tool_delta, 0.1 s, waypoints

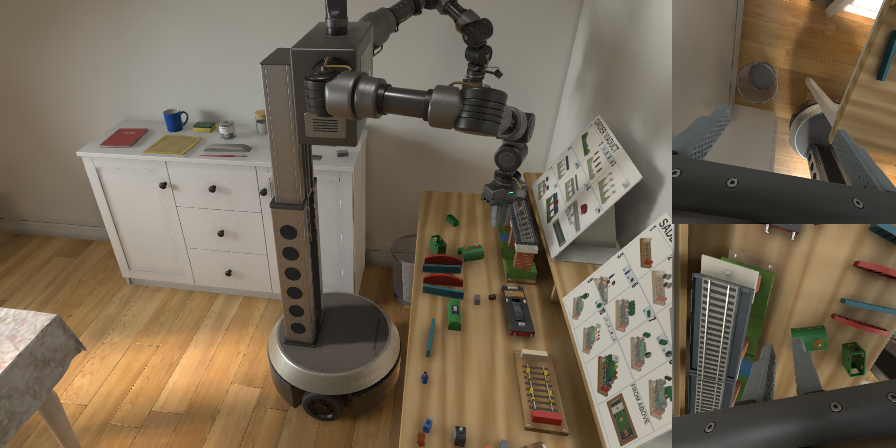R 444 759 1167, 0 100 0, -95 0 -32, 19. L 500 655 1800, 0 100 0, -19 0 -98, 110. Base. Camera 1716, -2 54 84, 100 3 0

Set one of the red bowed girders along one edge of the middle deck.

R487537524500500464500 L501501501 B500500500
